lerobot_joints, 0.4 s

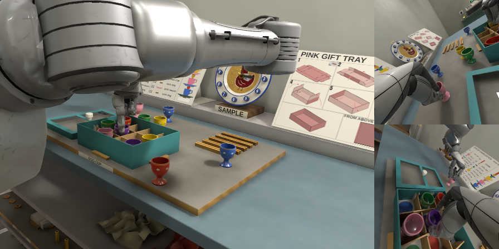R joints 81 44 -73 116 -125 70 -114, 526 5 77, 0 0 -100, 88 48 0, 26, tips 14 22 134, 16 79 135, 7 48 68, -11 46 60. L joints 72 37 -51 53 113 -66 -58, 804 137 73, 5 -22 -97, -22 95 -23, 0, tips 17 -42 135, 17 -58 136, 6 -47 80, -11 -44 71. Torso joints 628. Camera -190 -458 349, 90 33 -29, 36 -93 7
{"right_j1.pos": 80.7, "right_j2.pos": 44.4, "right_j3.pos": -72.9, "right_j4.pos": 116.2, "right_j5.pos": -124.5, "right_j6.pos": 70.3, "right_j7.pos": -114.4, "right_grip.pos": 25, "right_thumb_x.pos": 13.8, "right_thumb_y.pos": 21.6, "right_thumb_z.pos": 134.0, "right_index_x.pos": 16.3, "right_index_y.pos": 79.3, "right_index_z.pos": 135.3, "right_middle_x.pos": 7.2, "right_middle_y.pos": 48.3, "right_middle_z.pos": 67.9, "right_ring_x.pos": -10.8, "right_ring_y.pos": 46.2, "right_ring_z.pos": 60.2, "left_j1.pos": 71.7, "left_j2.pos": 36.7, "left_j3.pos": -51.1, "left_j4.pos": 52.7, "left_j5.pos": 112.9, "left_j6.pos": -65.8, "left_j7.pos": -58.4, "left_grip.pos": 0, "left_thumb_x.pos": 17.1, "left_thumb_y.pos": -42.2, "left_thumb_z.pos": 134.8, "left_index_x.pos": 17.4, "left_index_y.pos": -58.5, "left_index_z.pos": 136.3, "left_middle_x.pos": 6.2, "left_middle_y.pos": -47.5, "left_middle_z.pos": 80.2, "left_ring_x.pos": -10.7, "left_ring_y.pos": -43.5, "left_ring_z.pos": 71.2, "t1.pos": 628.4}

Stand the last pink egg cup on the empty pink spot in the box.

{"right_j1.pos": 81.0, "right_j2.pos": 44.4, "right_j3.pos": -72.8, "right_j4.pos": 116.2, "right_j5.pos": -124.1, "right_j6.pos": 70.5, "right_j7.pos": -114.5, "right_grip.pos": 28, "right_thumb_x.pos": 13.0, "right_thumb_y.pos": 19.6, "right_thumb_z.pos": 134.0, "right_index_x.pos": 16.3, "right_index_y.pos": 81.2, "right_index_z.pos": 135.3, "right_middle_x.pos": 7.2, "right_middle_y.pos": 47.9, "right_middle_z.pos": 74.8, "right_ring_x.pos": -10.8, "right_ring_y.pos": 45.2, "right_ring_z.pos": 66.2, "left_j1.pos": 71.8, "left_j2.pos": 37.0, "left_j3.pos": -51.1, "left_j4.pos": 53.3, "left_j5.pos": 112.8, "left_j6.pos": -65.9, "left_j7.pos": -57.9, "left_grip.pos": 0, "left_thumb_x.pos": 18.1, "left_thumb_y.pos": -54.3, "left_thumb_z.pos": 129.9, "left_index_x.pos": 19.5, "left_index_y.pos": -45.1, "left_index_z.pos": 131.1, "left_middle_x.pos": 7.2, "left_middle_y.pos": -47.5, "left_middle_z.pos": 77.2, "left_ring_x.pos": -10.7, "left_ring_y.pos": -43.5, "left_ring_z.pos": 68.2, "t1.pos": 628.5}
